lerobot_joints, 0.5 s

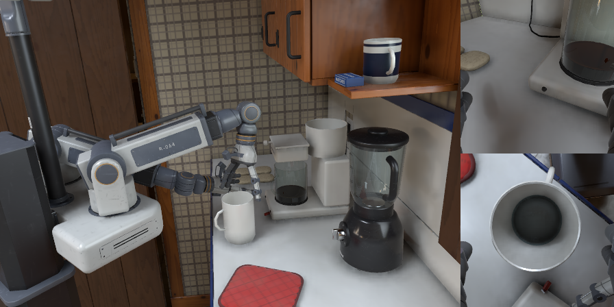R joints 32 102 16 -6 -113 -119, 361 -390 161, -22 2 -98, 8 100 0, 126, tips 0 -75 146, 12 74 147, -12 74 147. L joints -55 71 47 91 33 8, 525 -270 82, 90 -33 -29, -35 -94 -3, 126, tips 0 75 145, 12 -74 147, -12 -74 147. Torso joints 710. Camera -459 -1142 686, 68 65 -34, 67 -74 -7
{"right_j1.pos": 31.5, "right_j2.pos": 102.0, "right_j3.pos": 16.3, "right_j4.pos": -6.3, "right_j5.pos": -113.1, "right_j6.pos": -118.7, "right_grip.pos": 100, "right_thumb_x.pos": 0.0, "right_thumb_y.pos": -74.9, "right_thumb_z.pos": 145.6, "right_index_x.pos": 11.5, "right_index_y.pos": 73.6, "right_index_z.pos": 146.7, "right_middle_x.pos": -11.5, "right_middle_y.pos": 73.6, "right_middle_z.pos": 146.7, "left_j1.pos": -54.6, "left_j2.pos": 70.5, "left_j3.pos": 47.0, "left_j4.pos": 91.3, "left_j5.pos": 32.9, "left_j6.pos": 8.1, "left_grip.pos": 100, "left_thumb_x.pos": 0.0, "left_thumb_y.pos": 75.1, "left_thumb_z.pos": 145.5, "left_index_x.pos": 11.5, "left_index_y.pos": -74.1, "left_index_z.pos": 146.5, "left_middle_x.pos": -11.5, "left_middle_y.pos": -74.1, "left_middle_z.pos": 146.5, "t1.pos": 709.8}

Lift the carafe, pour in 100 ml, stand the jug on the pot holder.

{"right_j1.pos": 30.8, "right_j2.pos": 93.6, "right_j3.pos": 27.6, "right_j4.pos": -10.3, "right_j5.pos": -113.4, "right_j6.pos": -118.1, "right_grip.pos": 100, "right_thumb_x.pos": 0.0, "right_thumb_y.pos": -74.9, "right_thumb_z.pos": 145.6, "right_index_x.pos": 11.5, "right_index_y.pos": 73.6, "right_index_z.pos": 146.8, "right_middle_x.pos": -11.5, "right_middle_y.pos": 73.6, "right_middle_z.pos": 146.8, "left_j1.pos": -54.6, "left_j2.pos": 70.5, "left_j3.pos": 46.9, "left_j4.pos": 91.3, "left_j5.pos": 32.9, "left_j6.pos": 8.1, "left_grip.pos": 100, "left_thumb_x.pos": 0.0, "left_thumb_y.pos": 75.2, "left_thumb_z.pos": 145.4, "left_index_x.pos": 11.5, "left_index_y.pos": -74.1, "left_index_z.pos": 146.5, "left_middle_x.pos": -11.5, "left_middle_y.pos": -74.1, "left_middle_z.pos": 146.5, "t1.pos": 709.8}
